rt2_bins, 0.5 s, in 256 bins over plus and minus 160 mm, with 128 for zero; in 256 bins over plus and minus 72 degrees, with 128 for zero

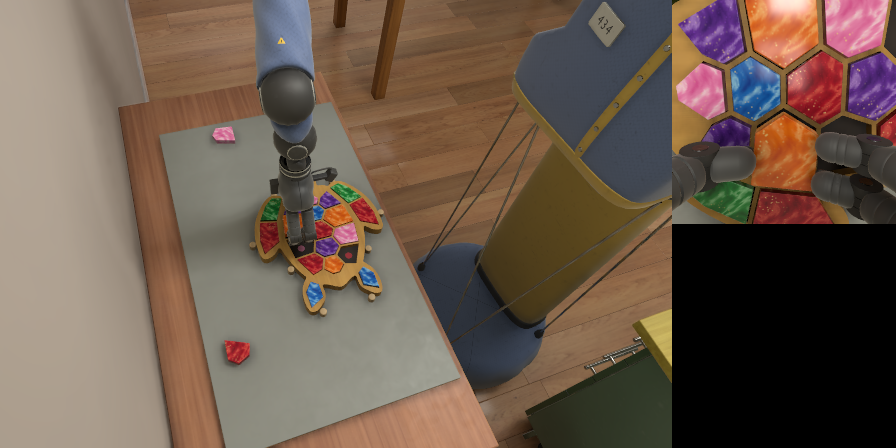R 664 -148 905, 0 3 -100, 17 98 3, 40, tips 0 -31 159, 15 31 160, -15 31 160. Camera 886 384 1813, -28 -46 -84, -91 42 8

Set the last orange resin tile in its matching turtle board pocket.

0 128 128 122 128 128 128 213 128 128 128 128 128 128 128 128 128
